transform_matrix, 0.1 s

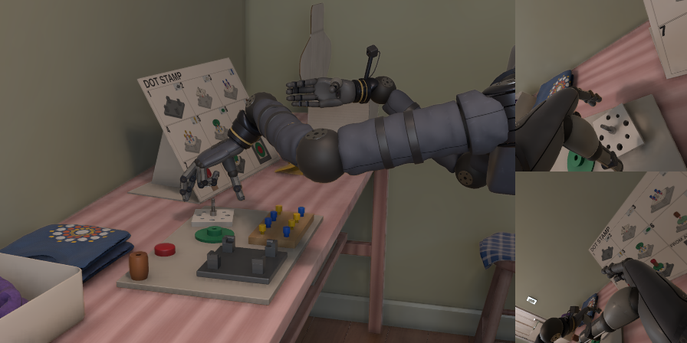R 597 -227 260, 14 99 6, 99 -14 -3, 96, tips 15 -12 123, 21 106 124, 4 106 125, -13 107 122, -28 104 102. L 698 108 69, 2 1 -100, -92 -39 -2, 96, tips 15 12 123, 23 -106 124, 6 -106 125, -10 -40 66, -21 -39 60. Base. Camera -49 1543 562, 39 -88 -26, -91 -41 0
right matrix: 0.024 0.990 0.142 0.597 -0.060 -0.140 0.988 -0.227 0.998 -0.033 0.056 0.260; gripper: 0.096; thumb: 0.015 -0.012 0.123; index: 0.021 0.106 0.124; middle: 0.004 0.106 0.125; ring: -0.013 0.107 0.122; little: -0.028 0.104 0.102
left matrix: 0.387 -0.922 0.017 0.698 -0.922 -0.387 0.007 0.108 0.000 -0.018 -1.000 0.069; gripper: 0.096; thumb: 0.015 0.012 0.123; index: 0.023 -0.106 0.124; middle: 0.006 -0.106 0.125; ring: -0.010 -0.040 0.066; little: -0.021 -0.039 0.060
base: 0.000 0.000 0.000

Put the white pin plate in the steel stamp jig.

right matrix: 0.024 0.990 0.142 0.597 -0.059 -0.140 0.988 -0.226 0.998 -0.032 0.055 0.260
left matrix: 0.387 -0.922 0.017 0.697 -0.922 -0.387 0.007 0.109 0.000 -0.018 -1.000 0.063
